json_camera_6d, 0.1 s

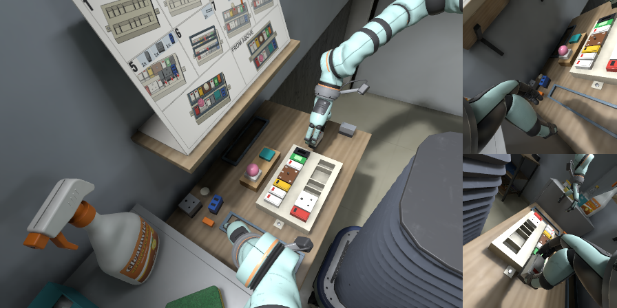R 249 -52 726, 16 61 78, -62 68 -40, 39, tips 12 13 104, 17 65 105, 3 65 105. L 29 197 542, 14 60 79, 58 60 -56, 50, tips 13 -8 104, 17 -71 106, 4 -71 105. Base. Camera 671, -14 -60 -79
{"right": {"position": [0.249, -0.052, 0.726], "rotation": [0.771, 0.415, -0.483, -0.616, 0.678, -0.401], "gripper": 0.039, "thumb": [0.012, 0.013, 0.104], "index": [0.017, 0.065, 0.105], "middle": [0.003, 0.065, 0.105]}, "left": {"position": [0.029, 0.197, 0.542], "rotation": [0.804, -0.532, 0.265, 0.578, 0.597, -0.556], "gripper": 0.050, "thumb": [0.013, -0.008, 0.104], "index": [0.017, -0.071, 0.106], "middle": [0.004, -0.071, 0.105]}, "base": [0.000, 0.000, 0.000]}

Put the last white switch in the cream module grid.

{"right": {"position": [0.244, -0.033, 0.712], "rotation": [0.906, 0.214, -0.365, -0.383, 0.780, -0.495], "gripper": 0.025, "thumb": [0.014, 0.034, 0.100], "index": [0.017, 0.051, 0.102], "middle": [0.003, 0.057, 0.103]}, "left": {"position": [0.029, 0.197, 0.542], "rotation": [0.804, -0.533, 0.264, 0.578, 0.598, -0.555], "gripper": 0.050, "thumb": [0.013, -0.008, 0.104], "index": [0.017, -0.070, 0.106], "middle": [0.004, -0.071, 0.105]}, "base": [0.000, 0.000, 0.000]}
